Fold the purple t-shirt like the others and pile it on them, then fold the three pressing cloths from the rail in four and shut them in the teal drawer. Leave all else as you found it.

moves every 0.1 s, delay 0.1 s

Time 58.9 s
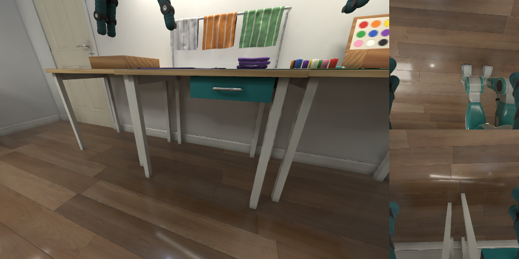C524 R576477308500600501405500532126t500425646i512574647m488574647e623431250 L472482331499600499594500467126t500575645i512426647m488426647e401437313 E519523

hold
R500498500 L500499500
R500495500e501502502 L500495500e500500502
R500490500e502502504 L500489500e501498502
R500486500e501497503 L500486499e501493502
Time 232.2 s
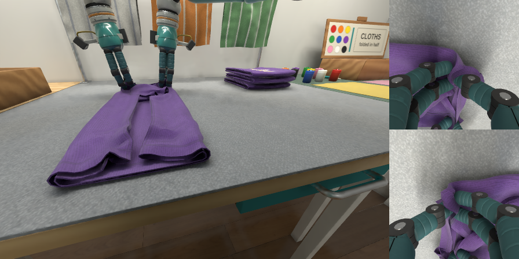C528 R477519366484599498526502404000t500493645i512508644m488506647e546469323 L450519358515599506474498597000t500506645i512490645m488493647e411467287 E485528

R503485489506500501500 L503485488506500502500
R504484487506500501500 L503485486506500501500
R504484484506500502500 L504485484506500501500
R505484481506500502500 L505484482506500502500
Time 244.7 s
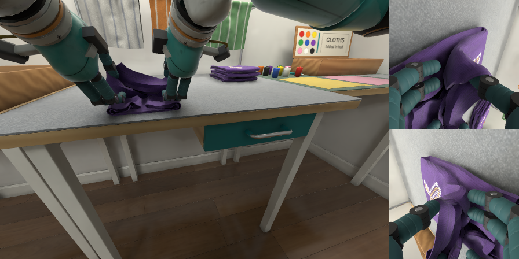C528 R486515334464559572515580442031t500475645i512524646m488524646e576482320 L458515326494559580485420558030t500525645i512477646m488477646e387477270 E485528

Rt500511497i500491498m500491498 Lt500487496i500510497m500510497
Rt500512496i500490497m500491497 Lt500502501i500498501m500499501
Rt500507498i500494499m500494499 Li500495502
Rt500501500i500498500m500498500 Li500494502m500494502
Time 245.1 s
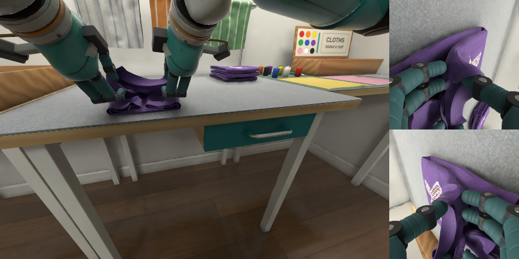C528 R486514334464559572515580442011t500486642i512515644m488515644e576482320 L458515326494559580485420558023t500520644i512480646m488480646e387477270 E485528

Rt500498502i500501501m500501501
Rt500497502i500501501m500501501
Rt500497502i500501501m500502501
Ri500501501
Rt500498501m500501501 L500499500
R502499495497500499500 L502498495497500499500
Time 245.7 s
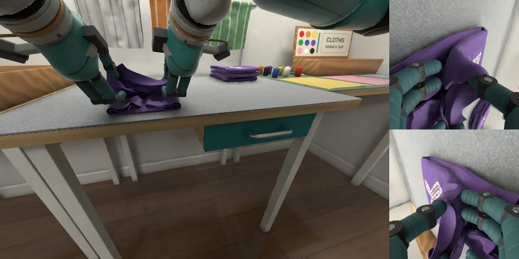C528 R486514334464559572515580442016t500483645i512516646m488516646e576482320 L458515326494559580485420558029t500524645i512477647m488477646e387477270 E485528

R503496489493500498500 L503496489493500498500
R504493486491500497500 L503493486491500497500
R505491485489500497500t500498501i500502501m500502501 L503491485490500497500
R506489487488500497500t500494501i500507501m500506501 L501489487488500497500e497483500
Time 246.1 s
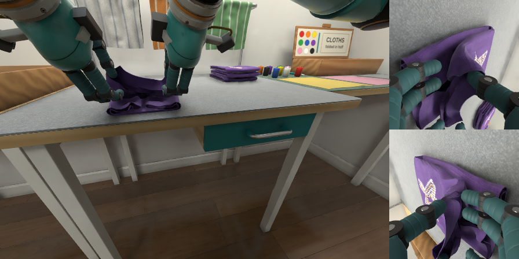C528 R487512328466569564518571432018t500482645i512517646m488517646e575478320 L459513320497569572482428567029t500524645i512477647m488477647e387473270 E485528

R506487491487500496500m500506500 L500487489486500497500e498480500
R507484494485500495500i500505500 L497484491485500496500e494479496
R508481496484500495500 L494480492484500496500
R510477499484500496500 L491476494484500496500
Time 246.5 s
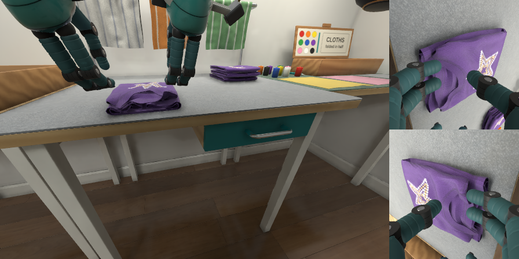C528 R490505325471583548522554419029t500476646i512523647m488523646e577471321 L458506316501583556479446581029t500524645i512477647m488477647e385464269 E485528

R511474502484501496500 L489474496484500495500
R512472507485501495500 L486472500484500496500
R512472513486500495500 L484471506485500497500
R512471519486500496500 L483470511486500497500
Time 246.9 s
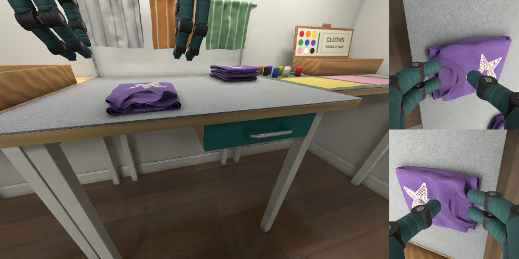C528 R496493327477593528524533409030t500476646i512523647m488523646e580463321 L452494315506593535476467591029t500524645i512477647m488477647e382456266 E485528

R511472522488500496500 L482471513488500497500
R510474522490500496500e499479499 L481472515490499498500
R509475522491500497500e499474498 L481474516490499498500
R507482516494500498500e500481498 L488482511493500499500
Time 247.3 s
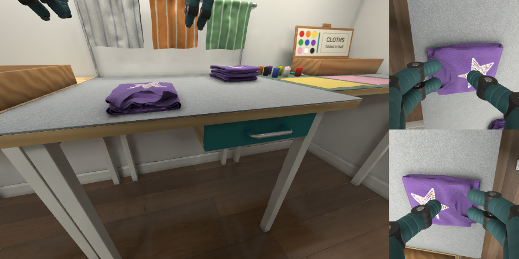C528 R500482336482598512526516405030t500476646i512523647m488523646e579454320 L444482321510598519474484595029t500524645i512477647m488477647e384451267 E485528

R503493508e498495500 L495493505
Re500500500
hold
hold
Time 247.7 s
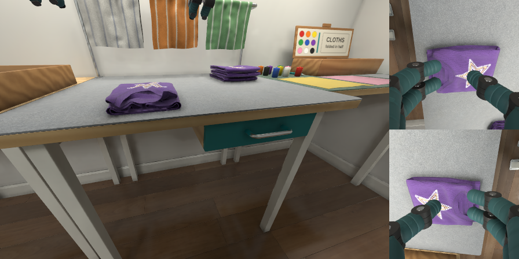C528 R501480338483598510526514405030t500476646i512523647m488523646e579453320 L443480323510598517475486596029t500524645i512477647m488477647e385450268 E485528

B506500500
R500500500 L500500500 B520500500
B535500500
B545500501
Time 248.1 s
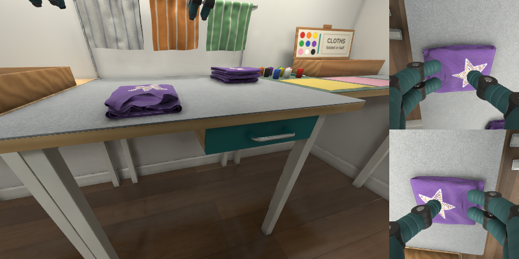C528 R501480338483598511526515405030t500476646i512523647m488523646e579453321 L443480322510598517474486596029t500524645i512477647m488477647e385451268 E485528

B547500501
B540500500
B524500500
R501498497500500500500
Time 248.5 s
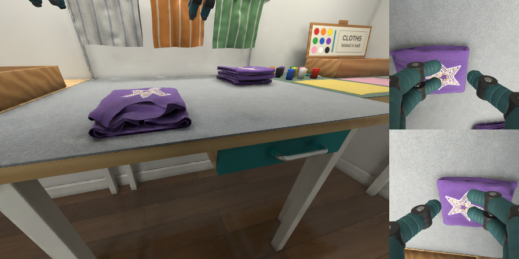C529 R501481338483598510526514404030t500476646i512523647m488523646e579452319 L443481323510598516474487596029t500524645i512477647m488477647e385450267 E485528

hold
R501498496
hold
hold
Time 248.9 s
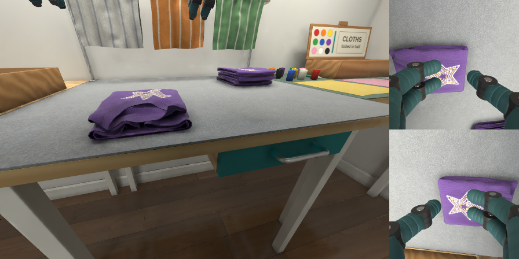C528 R501480338483598510526514404030t500476646i512523647m488523646e579453320 L443480322510598517474486596029t500524645i512477647m488477647e385450268 E485528

hold
hold
hold
hold
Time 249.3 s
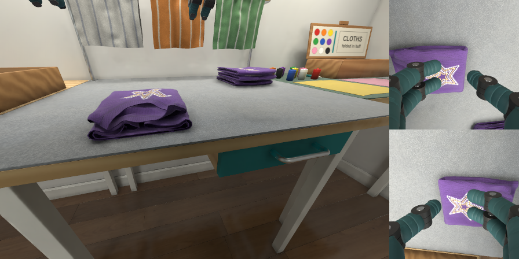C528 R501480338483598510526514404030t500476646i512523647m488523646e579453320 L443480322510598517474486596029t500524645i512477647m488477647e385450268 E485528

R493504505498500498500t500494499i500506500m500506500e491495502 L506504490499500501500t500507500i500493500m500493500
R485508509496500495500e480492504 L512508479498500503500
R480511511495500494500t500495500e470495506 L516512474497499504500
R479513511495500494500e467498506 L518514474496499504500i500497500m500497500
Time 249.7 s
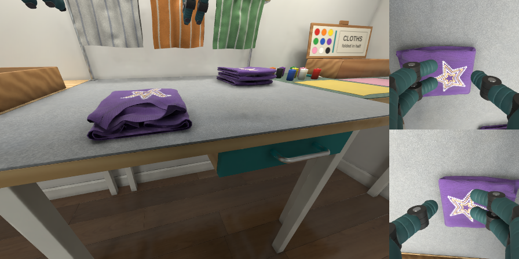C528 R496483341488599505527508404040t500471645i512528647m488528647e571451322 L447484315506599515474487596041t500530645i512471647m488471647e385451268 E485528

R477517511494501493500e465495504 L522517474495500504500e507495507
R475519510494501493500e461495503 L524518476495500504500e510490509
R472521506494500493500 L526521479496499504500
R473525502495500494500 L527525484497499503500
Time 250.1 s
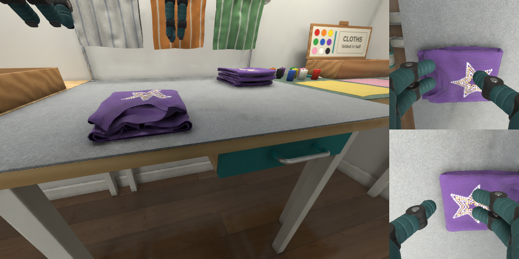C528 R485492345500600495526495404042t500470646i512529647m488529646e554451323 L457492304499600508474492596043t500531645i512470647m488470647e390449273 E485528

R473525500497500497500 L528525489498500501500
R475526498 L529526492
R477525497499500500500 L528525495
R478523497 L527524498
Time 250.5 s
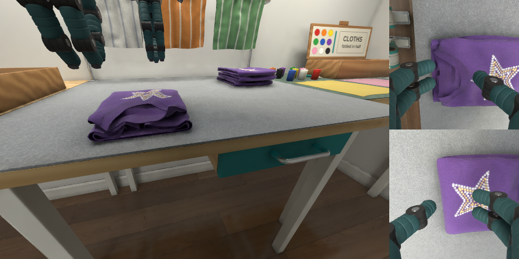C528 R474503344503600491526490404042t500470646i512529647m488529646e542456322 L470503300498600506474493596043t500531645i512470647m488470647e399455280 E485528

R481522497499500500500 L524522501
R484519497 L520519502
R491511498 L512511502
R497503499 L504503501
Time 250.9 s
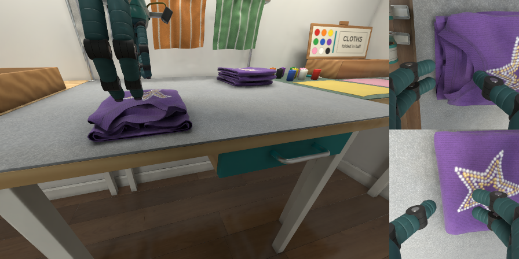C528 R468511343503599490526489404042t500470646i512529647m488529646e535460321 L478511301498600506474494596043t500531645i512470647m488470647e406459285 E485528

hold
hold
R500504500 L500503500
R500507499 L500507501
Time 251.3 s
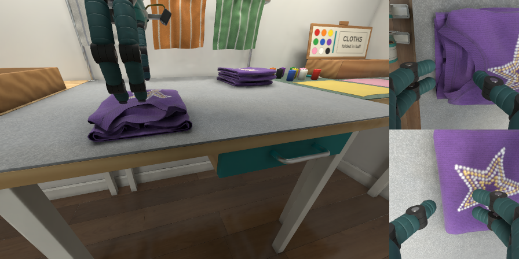C528 R468511343503599490526490404042t500470646i512529647m488529647e535461321 L478511301498600506474493596043t500531645i512470647m488470647e406459285 E485528

R500509499 L500510501
R501510499 L501512501
R501512499e502503501 L501513501
R501512499 L500513502
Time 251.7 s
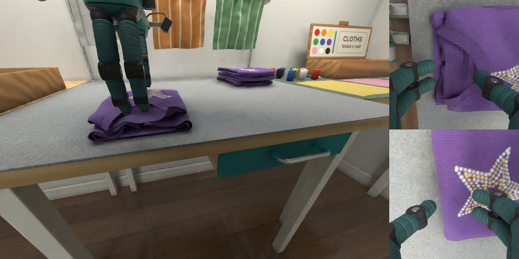C528 R468516342503599490526489404042t500470646i512529647m488529646e536462321 L478516301498600506474493596043t500531645i512470647m488470647e406462285 E485528

R500511499 L500512502
R500511499 L501512502
R500510499 L501511501
R500508500 L500508501
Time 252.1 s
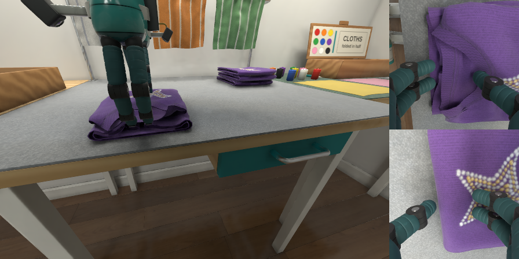C528 R468520342503599490526489404042t500470646i512529647m488529646e536465321 L479521302498600506474494596043t500531645i512470647m488470647e406465285 E485528

R500504500 L500504501
R500502500 L500502500
hold
hold
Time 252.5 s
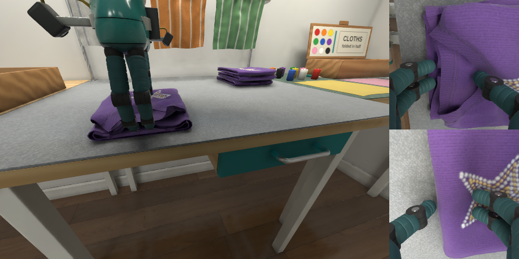C528 R468522342503599490526490404042t500470646i512529647m488529646e537465321 L479522302498600506474493596043t500531645i512470647m488470647e406466285 E485528

hold
hold
R500501500 L500501500
hold
R500501500 L500501500
R500501500
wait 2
R500501500 L500501500
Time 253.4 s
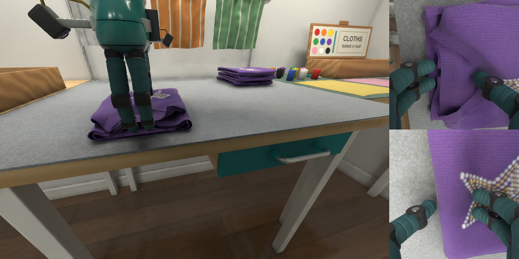C528 R468522342503599490526490404042t500470646i512529647m488529646e537466321 L479523302498600506474493596043t500531645i512470647m488470647e406466285 E485528

R500502500 L500502500
hold
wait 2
R500501500 L500501500
R500502500 L500502500
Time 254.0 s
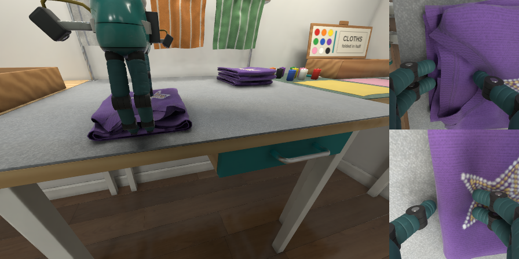C528 R468523342503599490526489404042t500470646i512529647m488529646e537466321 L479523302498600506474493596043t500531645i512470647m488470647e406467285 E485528

hold
hold
R500501500
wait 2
R500502500 L500501501
L500502501
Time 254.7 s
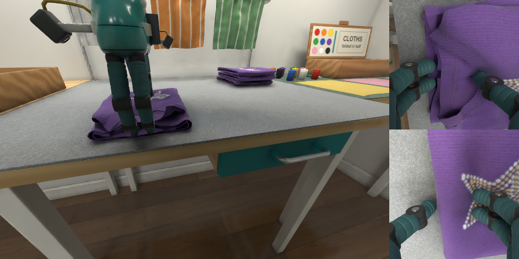C528 R468523342503599490526489404042t500470646i512529647m488529646e537466321 L479524302498600506474493596043t500531645i512470647m488470647e406467285 E485528

R500502500 L500502500
Le500497500
Rm500500501
hold
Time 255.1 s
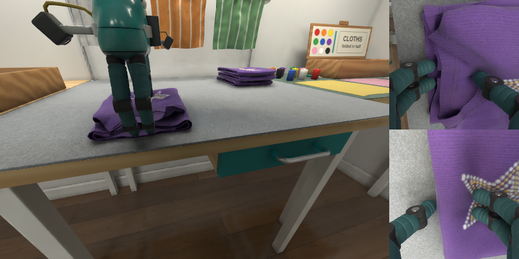C528 R468523342503599490526489404042t500470646i512529646m488529646e537466321 L479524302498600506474493596043t500531645i512470647m488470647e406466285 E485528

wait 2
Lt500501500
R500502500 Lt500501501
R500503500 L500502500i500499500m500499500
Ri500501500 L500503500
R500503500m500500499
hold
Lt500499500
hold
Rt500506500i500496501m500496501 L500502501t500493499i500504500m500504500
L499502502
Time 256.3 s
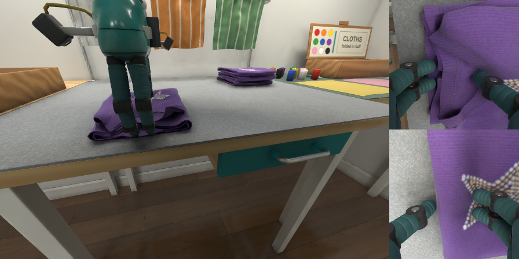C528 R468524342503599490526489404041t500470646i512529646m488529646e536467321 L479524302498600506474494596043t500531646i512471646m488471646e406466285 E485528

R500503499t500506500 Lt500494499
R500503499t500506500i500495500m500495500 L499502503t500495500i500504501m500504501
R501503499t500506500i500495500m500494500 L499502503t500495500i500504500m500504500
R501503499t500506500i500495500 L499502503t500495500i500504500m500504500
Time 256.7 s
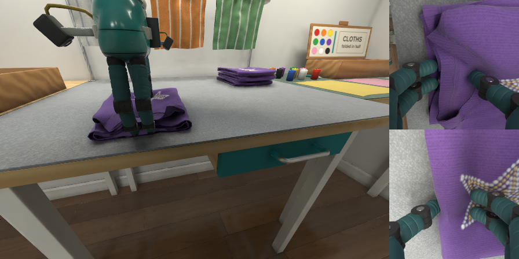C528 R468523341503599489526489404030t500478646i512525647m488525647e537467322 L478525303499600506474494596034t500525646i512473647m488474647e406467285 E485528

R500503499t500506500i500495500m500495500 L499502504t500495500i500505500m500505500
R500503499t500506500i500495500m500494500 L499502504t500495500i500505500m500505500
R501504499t500506500i500495500m500494500 L499502503t500495500m500505500
Rt500506500i500495500m500494500 L499502503t500494500i500505500m500505500
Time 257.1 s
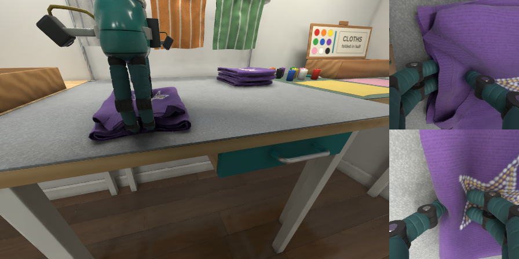C528 R468523340503599489526489404019t500485646i512521647m488521647e537467322 L478525304498600506474494596025t500520646i512477647m488478647e406467285 E485528

R500503500t500506500i500495500m500494500 L499502503t500494500i500505500m500505500
R500504499t500506499i500495500 L499502503t500494499i500505500m500505500
R501504499t500507499i500495500m500494499 Lt500493499i500505500m500505500
Rt500507499i500495500m500493499 L499502502t500493499i500505500m500505500
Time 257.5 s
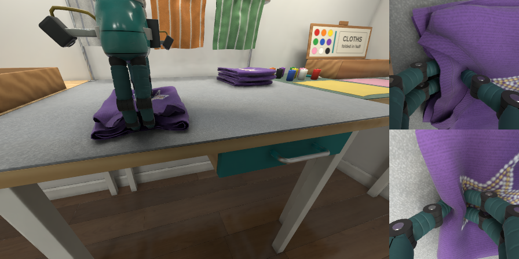C528 R468523339503599489526489404010t500490646i512518647m488517647e538467322 L478525305498600506474493596016t500516646i512482647m488483647e406467285 E485528

R501504500i500495500 L499502503i500505500m500505500
R501504499t500506500i500494500m500499500 L499502503t500494500i500505500m500505500
Rt500507497i500495498m500494498 Lt500494500i500506500m500506500
Rt500517491i500487495m500486495 Lt500494500i500506500m500506500
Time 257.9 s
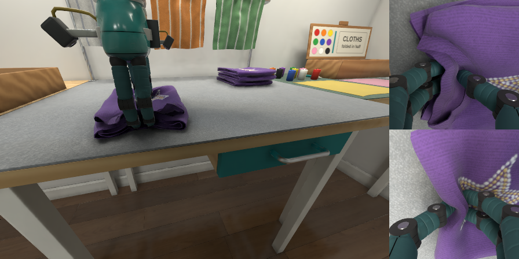C528 R469523339503599490526489404004t500494647i512515647m488515647e538467322 L478525306498600506474493596008t500511646i512486647m488487647e406467285 E485528

Rt500526483i500479491m500478491 L499502501t500499499i500506500m500507500
Rt500527482i500478490m500476489 Li500507499m500507499
Li500508499m500508499
Li500508499m500508499
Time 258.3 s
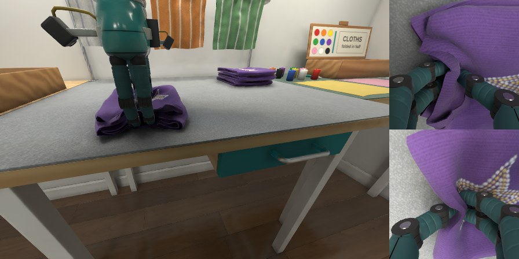C528 R469523339503599490526489404000t500497645i512513646m488514646e538467322 L478524306498600507474493596003t500512647i512490648m488491648e406466285 E485528

Li500507499m500508499
Li500508499m500503499
Lt500490496i500508496m500508496
Lt500479490i500515492m500516492
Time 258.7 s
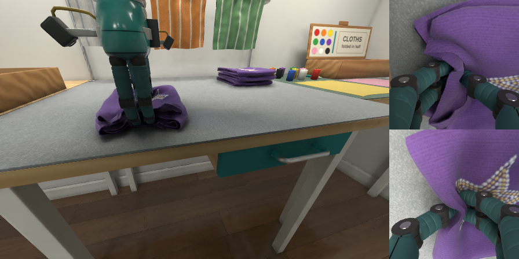C528 R469523339503599490526489404000t500497645i512513646m488514646e538467322 L478524305499600506474493596002t500513647i512494648m488494648e406466285 E485528

Lt500470483i500522487m500524487
Lt500469482i500522487m500524486
Lt500470482
hold
